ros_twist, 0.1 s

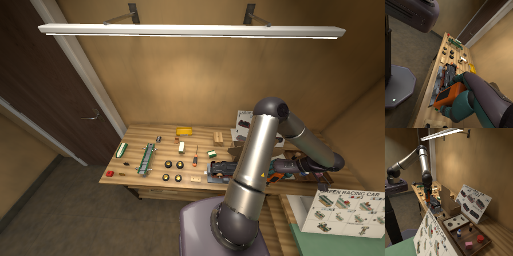R 224 -322 261, 0 0 -100, 45 89 1, 36, tips 14 21 124, 22 71 126, 4 72 126, -13 70 121, -28 67 109. Base. Camera 21 140 927, 67 -10 -73, -15 -99 0

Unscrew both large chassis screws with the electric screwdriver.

twist: {linear: {x: 0.215, y: 0.059, z: 0.044}, angular: {x: 0.02, y: 0.03, z: -0.21}}
gripper: {position: 0.021}
thumb: {thumb_x: 0.000, thumb_y: 0.000, thumb_z: 0.000}
index: {index_x: 0.000, index_y: 0.000, index_z: 0.000}
middle: {middle_x: 0.000, middle_y: 0.000, middle_z: 0.000}
ring: {ring_x: 0.000, ring_y: 0.000, ring_z: 0.000}
little: {little_x: 0.000, little_y: 0.000, little_z: 0.000}
cmd_vel: {linear: {x: 0.000, y: 0.000}, angular: {z: 0.00}}
